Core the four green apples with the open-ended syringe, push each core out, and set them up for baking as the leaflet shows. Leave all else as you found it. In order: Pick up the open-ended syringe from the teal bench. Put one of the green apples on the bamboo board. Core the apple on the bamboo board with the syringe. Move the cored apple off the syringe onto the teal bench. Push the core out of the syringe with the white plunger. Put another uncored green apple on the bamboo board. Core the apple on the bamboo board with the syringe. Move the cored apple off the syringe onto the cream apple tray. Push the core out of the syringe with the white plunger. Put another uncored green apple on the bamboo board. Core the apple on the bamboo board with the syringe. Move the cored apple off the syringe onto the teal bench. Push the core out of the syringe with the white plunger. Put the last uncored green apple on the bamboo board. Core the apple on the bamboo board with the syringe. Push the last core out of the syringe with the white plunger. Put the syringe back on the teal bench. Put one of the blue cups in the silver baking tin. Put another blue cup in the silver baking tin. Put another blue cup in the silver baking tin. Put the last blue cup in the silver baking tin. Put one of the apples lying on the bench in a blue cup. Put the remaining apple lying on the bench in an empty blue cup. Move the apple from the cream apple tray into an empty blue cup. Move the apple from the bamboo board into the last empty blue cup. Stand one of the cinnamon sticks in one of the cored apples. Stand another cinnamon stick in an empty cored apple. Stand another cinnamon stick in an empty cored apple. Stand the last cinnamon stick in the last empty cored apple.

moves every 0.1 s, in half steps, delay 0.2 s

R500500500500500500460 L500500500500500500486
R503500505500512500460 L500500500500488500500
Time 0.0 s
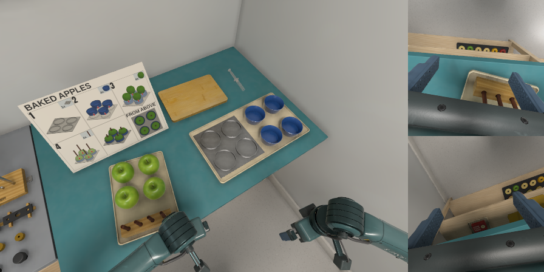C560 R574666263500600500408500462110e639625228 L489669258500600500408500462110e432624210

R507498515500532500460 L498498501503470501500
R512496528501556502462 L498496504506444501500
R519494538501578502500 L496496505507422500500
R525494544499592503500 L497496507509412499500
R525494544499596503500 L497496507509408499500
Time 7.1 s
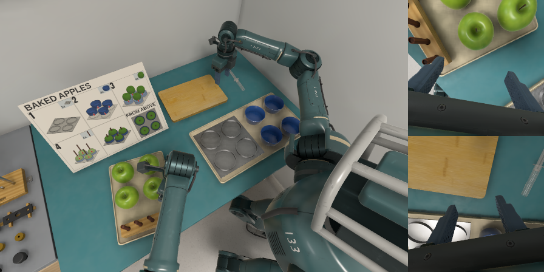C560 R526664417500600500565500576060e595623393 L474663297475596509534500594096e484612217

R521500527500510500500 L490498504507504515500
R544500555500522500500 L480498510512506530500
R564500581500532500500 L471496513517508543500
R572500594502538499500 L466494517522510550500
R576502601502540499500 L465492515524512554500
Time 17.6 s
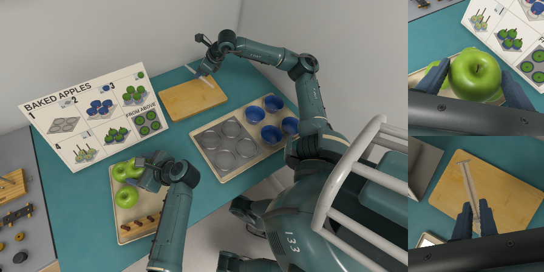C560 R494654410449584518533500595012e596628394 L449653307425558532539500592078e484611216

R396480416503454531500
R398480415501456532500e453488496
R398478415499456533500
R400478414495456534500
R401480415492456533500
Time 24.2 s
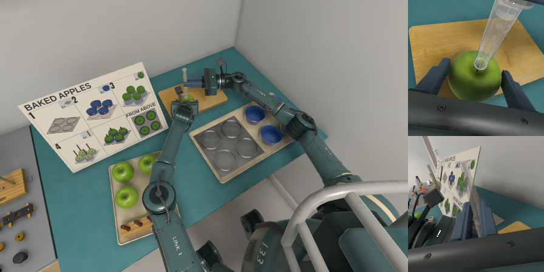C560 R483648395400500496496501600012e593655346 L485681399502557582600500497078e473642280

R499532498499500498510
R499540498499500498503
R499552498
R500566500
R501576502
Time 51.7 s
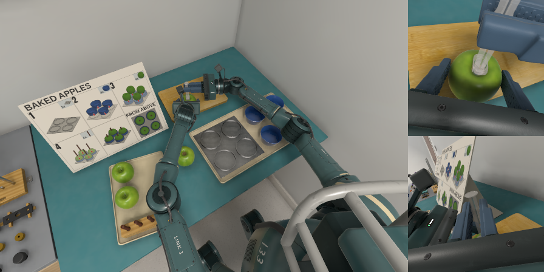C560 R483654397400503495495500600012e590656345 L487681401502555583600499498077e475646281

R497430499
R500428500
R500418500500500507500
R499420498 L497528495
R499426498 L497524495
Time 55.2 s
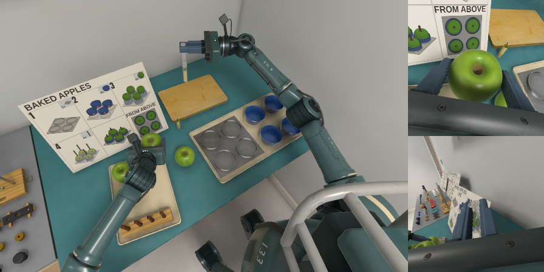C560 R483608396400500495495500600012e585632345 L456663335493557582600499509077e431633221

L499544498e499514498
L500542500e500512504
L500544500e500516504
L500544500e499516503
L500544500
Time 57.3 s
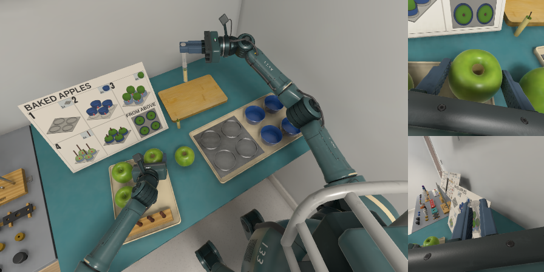C560 R483608396400500495495500600012e585632345 L454685332492557582600500510077e431643219

hold
hold
L500494500
L502476499497500499500
L503456501
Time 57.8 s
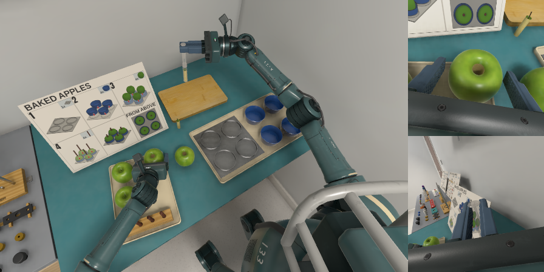C560 R483608396400500495495500600012e585632345 L454685332492557582600500510092e431643219

L508452509
R496504493 L514458519500504500460
R485516472 L517462524500504500460
R474528443 L520464525498504501460
R463550417501498502500 L524472532500504500500e508480535
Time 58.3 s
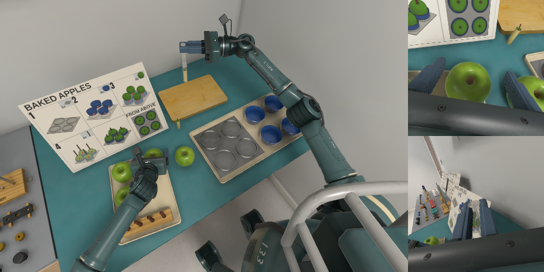C560 R482608396400500495495500600012e585632346 L456676334493558581600499509091e431639221

R456558402 L530482540500506500500
R451558398 L532488544500506500500
R455550401 L531488542500506500500
R465556420 L526490538500506500500
R476558449 L522494536500504500485
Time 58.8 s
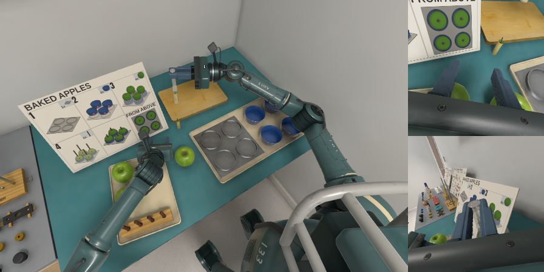C560 R473621374400500494494500600012e594642348 L463669344497558581600500504051e433635231

R489560474 L522494536500504500500
R495554489 L520496537500504500500
R499532498 L517498546
R500510500 L513502551500502500500e522498547
L508506551e523500545
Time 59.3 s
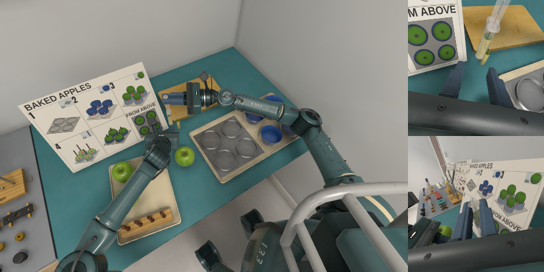C560 R467637362400500494494501600012e595651347 L469667355500558581600499500036e438634244

L504508545502500499464e520502537
L500510526e513502520
Le504500507
hold
hold
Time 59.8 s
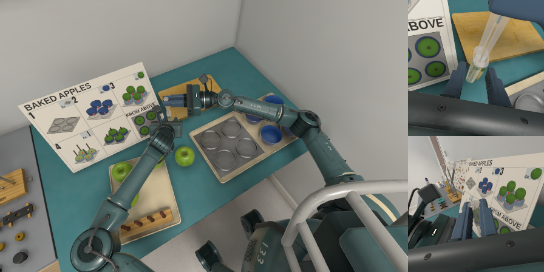C560 R467637362400500494494501600012e595650347 L471669366501558581600499499027e442634252

L502500499
R500500500500500500515
hold
hold
hold
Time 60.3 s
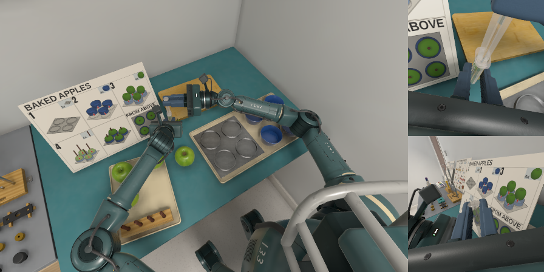C560 R468637362400500494494501600020e595650347 L471669366501558581600499499015e442634251

R498498501
R498486501
R500474500500500500473
hold
R500494500
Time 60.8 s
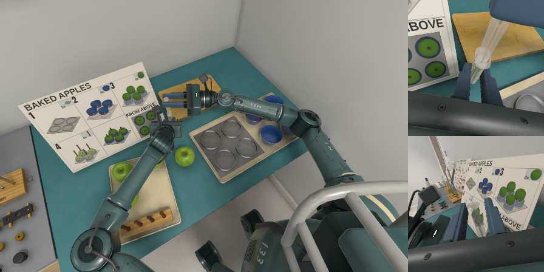C560 R467635362400500494494501600026e595648347 L471669365501558581600499499015e442634251

hold
R500504500
R500526500
R500554500
R500572500
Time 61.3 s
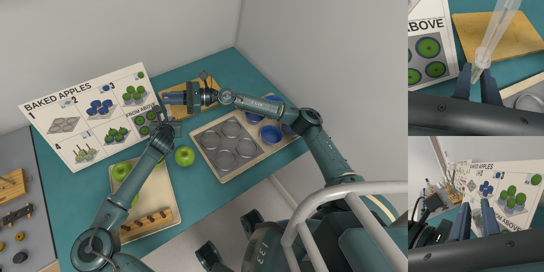C560 R467634362400500493493501600016e595649347 L471669365501558581600499499015e442635251

R502578499
R501576497501500497500 L500484500
R501568497 L498482501
R500546500
R500518500
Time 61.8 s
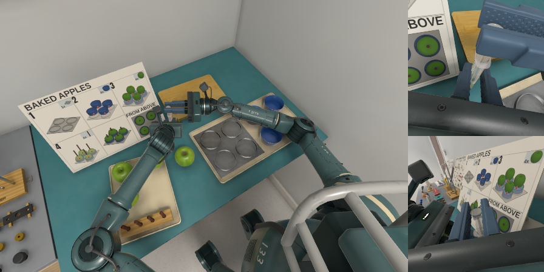C560 R467648362400498494494500600016e595660345 L471669365501559581600499499015e442634252

R500482500 L500496500
R501452497 L500500500
R501432497
R499436498
R500462500
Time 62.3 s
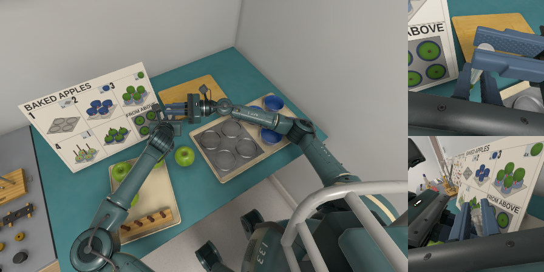C560 R467647362400500494494500600016e595658346 L471666366501557582600499499015e442634251

R500486500501500502510
hold
hold
hold
R500508500
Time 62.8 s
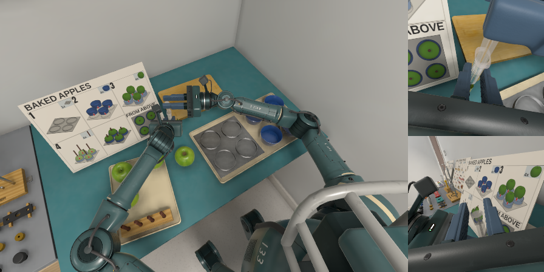C560 R467639362400500494494500600027e595651347 L470667366501558582600499499015e442634251

R502530499
R503554501
R503562501
R503554501499500498473
R502532499
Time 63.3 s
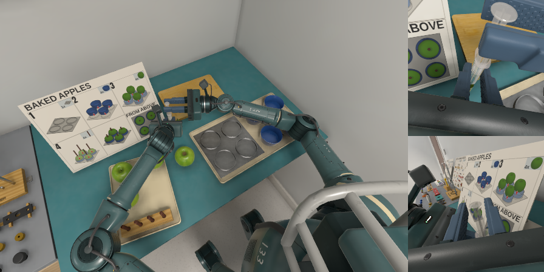C560 R468645362400500494494500600026e595656346 L471668366501558581600499499015e442634251

R500510500500500500500
hold
hold
hold
L500500500500500500517
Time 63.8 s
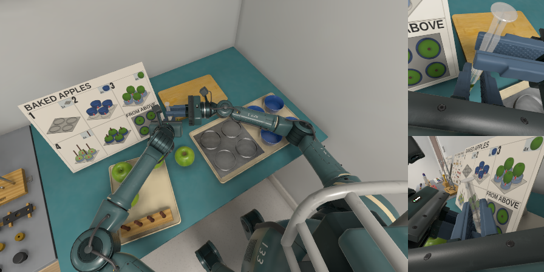C560 R468652362400500494494500600012e595662345 L470668366501558581600499499015e442634251

hold
hold
hold
R500496500
R500476500
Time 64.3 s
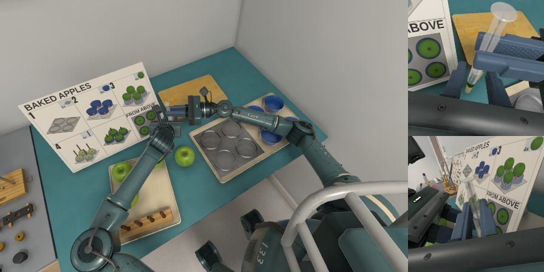C560 R468652362400500494494500600012e595662345 L470668366501558581600499499032e442634251

R500462500e504466510
R500472500e502470508
R500490500
hold
hold
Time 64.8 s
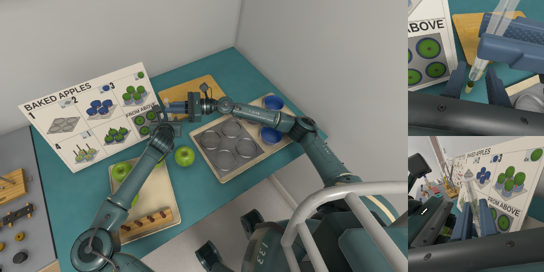C560 R468647362400500494494500600012e595657346 L470668366501558581600499499032e442634251

L498498471
L496496439499502503540
L484494416501508502540
L471494407500514500540
L456498402500522500540e463496391
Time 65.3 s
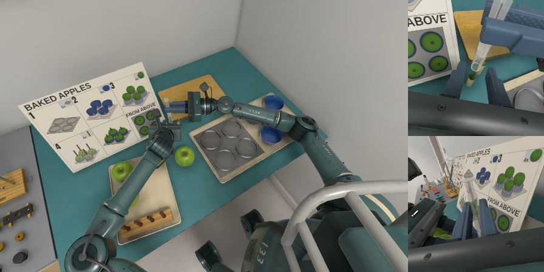C560 R468646362400500494494500600012e595657346 L470668359501558581600500499035e439634246

L447498403500528500540
L442502402500530500534
L440502403500530500500
L440500403500530500500
L440500403499530498500
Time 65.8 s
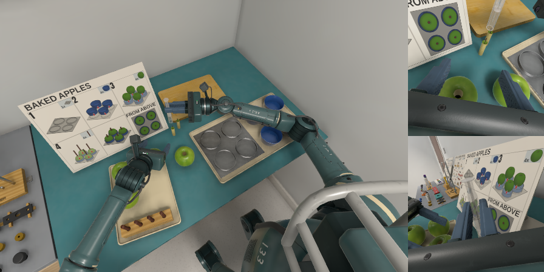C560 R468646362400500494494500600012e595657346 L459667334517558580598500479080e431635218

L440500403499530498500
L440500403502530499500
L442500406502530499500
L444500410502528499500
L454498425500524500500
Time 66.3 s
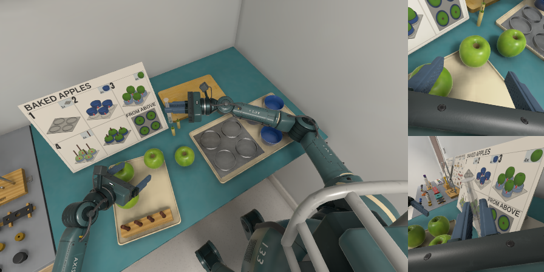C560 R468646362400500494494500600012e595657346 L444667308537558573589500455096e432640194

L464498445500518500500
L482500471500510500500
L494500490
hold
L498500501
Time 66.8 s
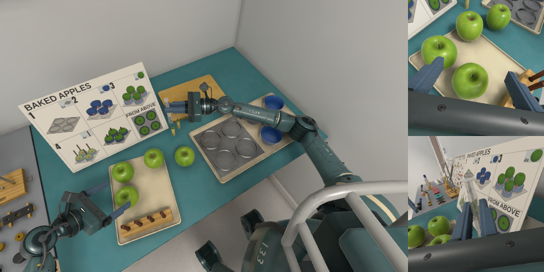C560 R468646362400500494494500600012e595656346 L433667290550557565579500439096e434640186

hold
hold
L506524510
L513548520
L513560518
L509556511
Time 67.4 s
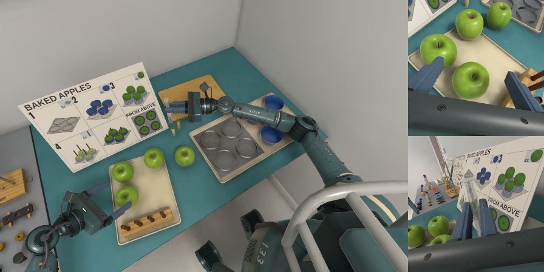C560 R468646362400500494494500600012e595656346 L434671292550558565579500439096e434641186

L504552507
L503548505
L501530502
hold
hold
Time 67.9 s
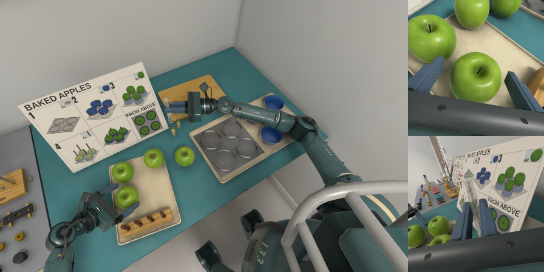C560 R468646362400500494494500600012e595656346 L436685295550558565579500439096e433644189

L500500500499500498460
L500500500499500498460
L500500500500500500460
L500500500500500500460
L500500500500500500460
L500500500500500500490
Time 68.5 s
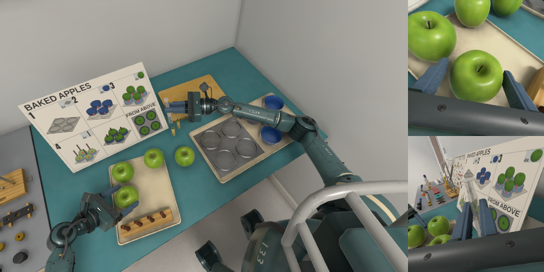C560 R468646362400500494494500600012e595657346 L436685294550558565579500439079e433644189

L500500500500500500490
L500500500500500500490
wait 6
R516478511 L500470500
R535458526 L500438500
R566460546 L502418503
R592480561 L506416513501498502500e496480505
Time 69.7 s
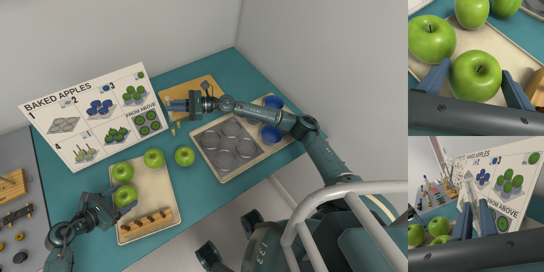C560 R470643363400500494494500600012e596656346 L436681295550557565579500439077e433644189

R606490573 L518422536500494500500e493482523
R607490575 L531436561500490500500
R604490574 L542462587502484499500
R606492573 L549482602502482499500
R605490571 L553494608500480500500e494482581
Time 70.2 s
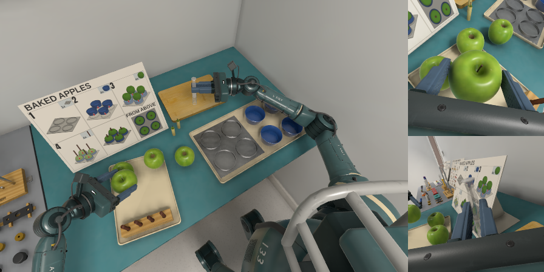C560 R494638381400500494494500600012e612655347 L440662304546558567583500444077e432639193

R599492568 L552498611500480500500
R577500553 L552498611503480501500
R552508534e513490499 L552500611503480501500
R525510518e508496498 L552500611500478500500
L552500611500478500500
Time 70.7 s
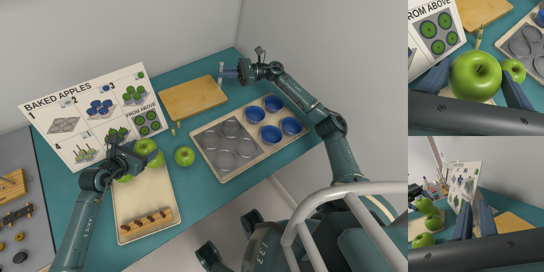C560 R518637398400500494494500600012e621655346 L454661333534557575591500459077e430636215

L551500609500480500500
L551498609503480501500
L551498609503480501500
L551500609500480500500
L551500609500478500500
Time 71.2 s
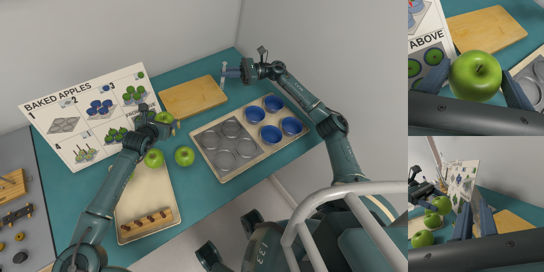C560 R520637400400500494494500600012e622654345 L469661366518557580598500478077e442627249

L551502609501478502500
L546508601501482502500
L540522588500484500500
L528536565502486499500
R497500499 L519550542
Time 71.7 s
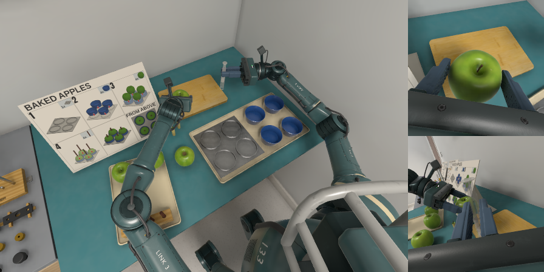C560 R520638400400500494494500600012e622654345 L481662391506558581600500493077e460627271

R473506498 L506560522501496502500
R446510496 L502564511
R428514493 L498562504500498500500
R423514493 L498554501
R420514493 L497532499
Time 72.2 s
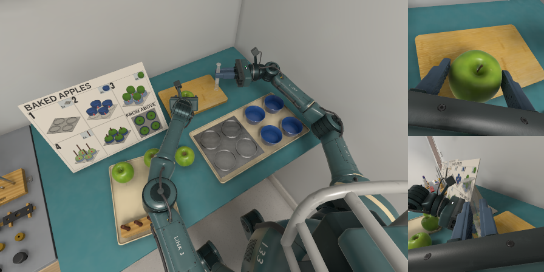C560 R513639399400500494494500600012e618655346 L484676400501557582600500499077e474636280

R420514493
R420516493 L499500498
R421518494
R430514494
R442510493
